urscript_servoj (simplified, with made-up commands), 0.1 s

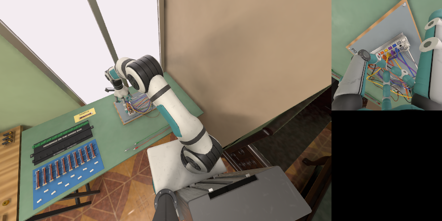R joints -29 50 77 1 56 101, 612 307 102, -5 -2 -100, 30 -96 0, 19, tips 0 -16 133, 113 -37 129, 11 15 134, -11 15 134, -109 -36 132. Torso joints 701. Base. Camera 9 169 832, 50 -16 -85, -29 -96 0
servoj([-0.5015, 0.8682, 1.3440, 0.0121, 0.9795, 1.7644])
rq_move(224)
set_thumb([0.000, -0.016, 0.133])
set_index([0.113, -0.037, 0.129])
set_middle([0.011, 0.015, 0.134])
set_ring([-0.011, 0.015, 0.134])
set_little([-0.109, -0.036, 0.132])
set_torso([0.701])
set_base([0.000, 0.000, 0.0000])

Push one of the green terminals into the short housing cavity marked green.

servoj([-0.4650, 0.7314, 1.5168, 0.0088, 0.9012, 1.8602])
rq_move(229)
set_index([0.114, -0.037, 0.128])
set_middle([0.009, 0.013, 0.133])
set_ring([-0.009, 0.013, 0.133])
set_little([-0.113, -0.037, 0.129])
set_base([0.000, 0.000, -0.0001])
